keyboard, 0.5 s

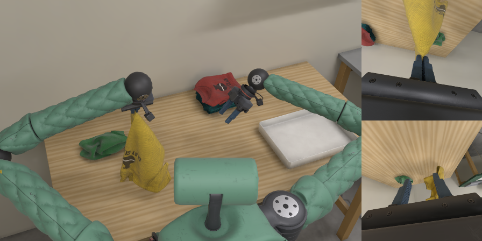R 180 1151 1251, -61 75 -23, 35 0 -94, 50. L -174 959 1079, -18 87 45, -93 0 -36, 3. Base. Camera 1389, 0 68 73, 100 1 0

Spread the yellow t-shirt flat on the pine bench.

R> d10 r11 w6 k4 j12 L> d41 r101 w33 i11 j4 x3
